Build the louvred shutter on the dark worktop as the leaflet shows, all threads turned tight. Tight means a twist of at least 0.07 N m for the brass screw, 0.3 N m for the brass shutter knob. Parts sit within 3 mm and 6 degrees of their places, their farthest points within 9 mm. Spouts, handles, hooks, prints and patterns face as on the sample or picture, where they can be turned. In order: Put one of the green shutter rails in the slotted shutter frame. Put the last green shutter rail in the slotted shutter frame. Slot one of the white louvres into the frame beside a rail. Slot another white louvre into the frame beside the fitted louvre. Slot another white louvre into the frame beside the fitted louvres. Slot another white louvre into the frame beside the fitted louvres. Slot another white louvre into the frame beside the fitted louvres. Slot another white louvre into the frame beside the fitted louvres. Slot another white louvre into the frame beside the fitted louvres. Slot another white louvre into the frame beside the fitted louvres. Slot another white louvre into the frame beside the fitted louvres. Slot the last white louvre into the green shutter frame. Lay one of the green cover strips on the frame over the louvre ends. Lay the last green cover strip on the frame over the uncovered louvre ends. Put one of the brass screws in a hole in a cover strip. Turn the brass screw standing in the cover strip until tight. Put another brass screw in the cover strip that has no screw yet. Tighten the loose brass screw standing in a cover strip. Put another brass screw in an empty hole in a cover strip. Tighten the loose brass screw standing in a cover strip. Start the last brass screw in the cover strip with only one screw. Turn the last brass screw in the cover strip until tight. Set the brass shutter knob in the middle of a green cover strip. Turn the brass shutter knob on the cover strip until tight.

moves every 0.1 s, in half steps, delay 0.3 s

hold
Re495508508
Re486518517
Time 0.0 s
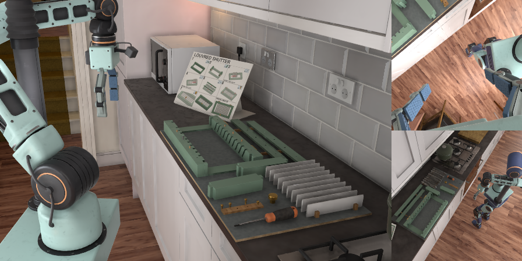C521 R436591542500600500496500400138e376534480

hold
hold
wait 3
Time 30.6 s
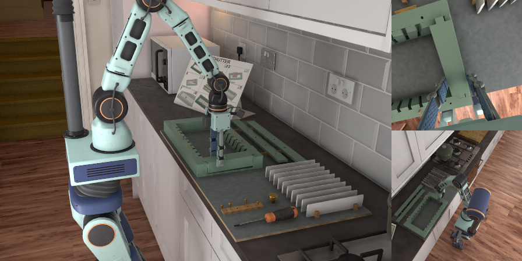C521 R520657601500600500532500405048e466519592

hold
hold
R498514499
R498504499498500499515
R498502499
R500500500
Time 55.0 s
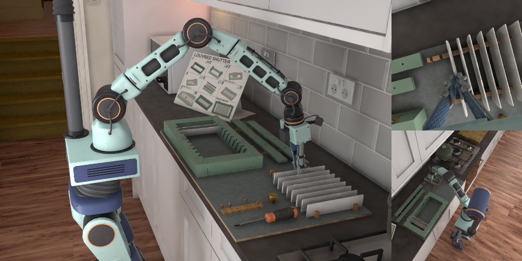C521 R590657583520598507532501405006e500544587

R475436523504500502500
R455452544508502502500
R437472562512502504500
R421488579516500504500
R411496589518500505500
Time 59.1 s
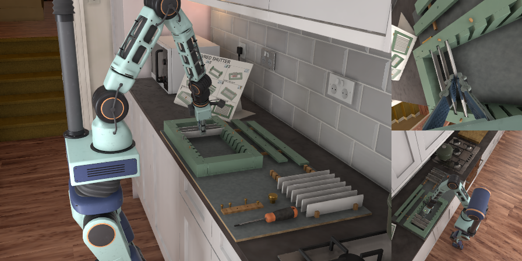C521 R507658672505585553527550418006e474524599

hold
R500500500500500500510
R500500500500500500508
hold
hold
hold
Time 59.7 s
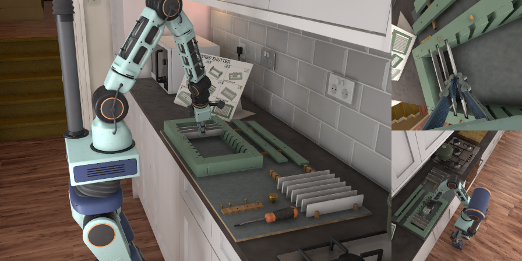C521 R507658672505585553527550418015e474524599

R502492496
R505482491
R507468481
R513456471500500500505
R526454453496500498500
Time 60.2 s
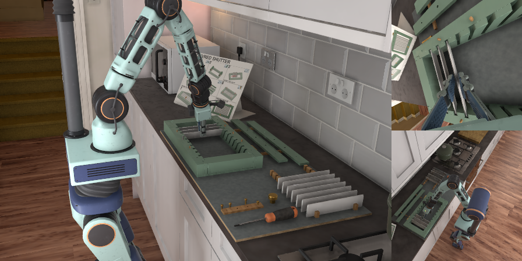C521 R507656671505585553527550418014e472523599

R543460439494500499500
R562474424490500497500
R576488413487500495500
R586496407484500496500
R588500403484500496500
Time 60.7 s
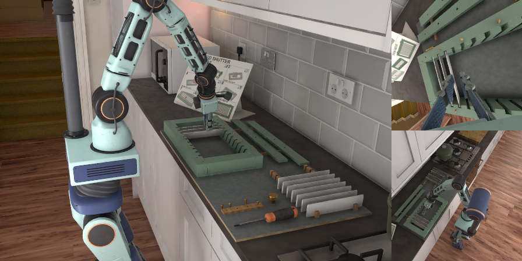C521 R517646657506587549528546416019e463518595

R589500402485500494500
R588500403483500494500
R588500403483500494500
R590500404483500494500
R588500403483500494500
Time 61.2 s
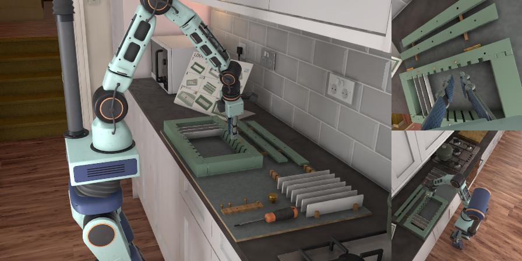C521 R541645630510593536530532410019e470521592

R588500403483502494500
R588500403485502494500
R588500403485500494500
R588500403483500494500
R587502405483500494500e549542496
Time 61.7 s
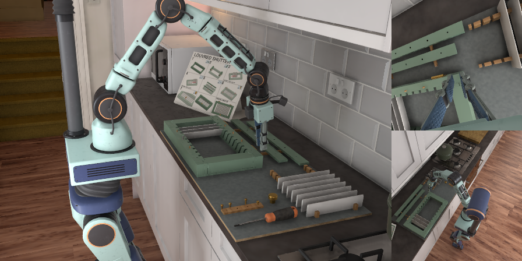C521 R565645604515596522531517406019e483528590

R580506415485500494500
R570514426488500494500
R548522446491502495500
R531524466493502496500
R515522488
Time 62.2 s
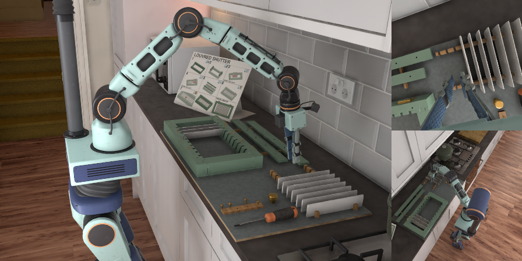C521 R587647580518598509532503405019e497540587

R504516497
R498508499
R497504501
hold
hold
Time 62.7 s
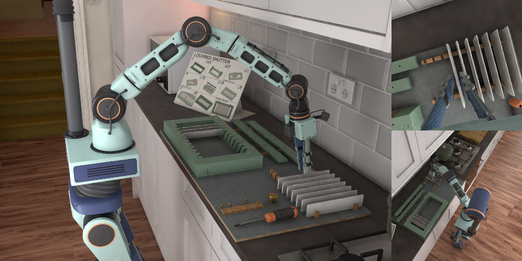C521 R592651575520598506531499405019e500544586

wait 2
R502504501
R502508501
R502516501502498501500
R501522503
R501524503
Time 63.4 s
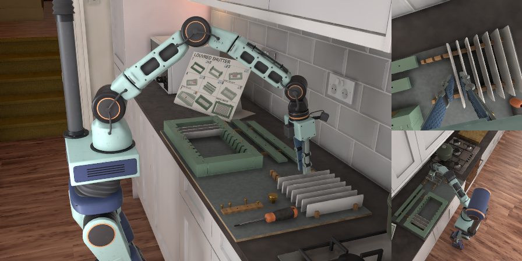C521 R592652575520598506531499405019e501545586

R503522504
R501518503503500499500
R502512501503500499481
hold
hold
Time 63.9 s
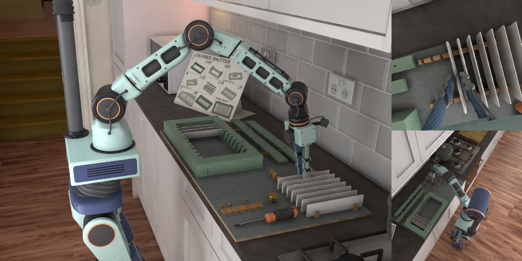C521 R592658576520598507532500405019e503547585

R500500500
hold
hold
R500498500
R500490500
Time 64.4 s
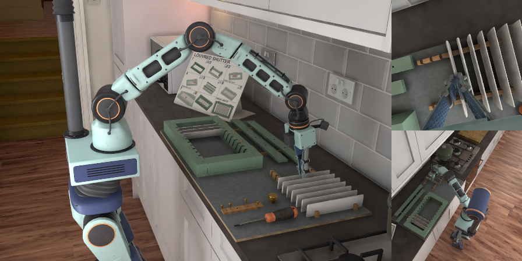C521 R592659576520598508532501405006e503548585

R500478500
R500458500
R498442504
R487434511502500501500
R475438523504500502500
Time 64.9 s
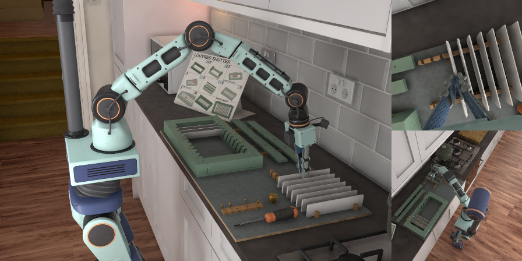C521 R592656576520598508532501405006e501546585

R456452542508500502500
R437470562512500504500
R422486577513500505500
R412496588517500506500
R407500589518500505500
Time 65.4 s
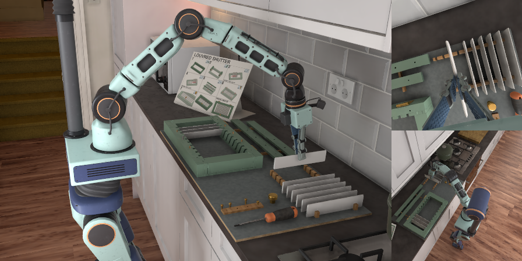C521 R585640583520597512532505405006e491534587

R407500589518500505500
R407500589517500506500
R410500588517500506500
R410500588518500505500
R408500592518500505500
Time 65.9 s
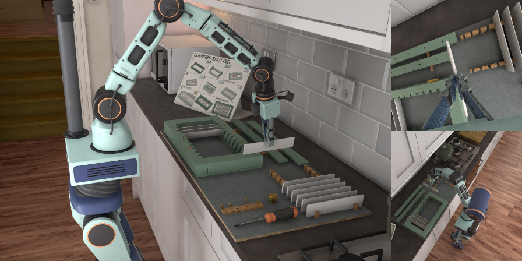C521 R560639607516595526531521407006e475523588

R409500590518500505500
R410500588518500505500
R410500588518500505500
R410500587518498505500
R421506579515498506500
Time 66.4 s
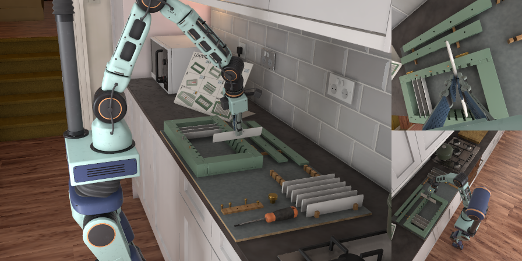C521 R535640631513590541529536412006e461517589

R437512566513500505500
R457518550
R475520532504500500500e511504514
R488518519
R495512509502500501500
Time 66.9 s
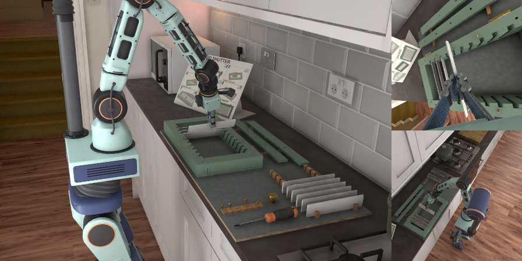C521 R514641652510584553528549417006e457515590

R498506504
hold
hold
R503504504
R505508507498500499500
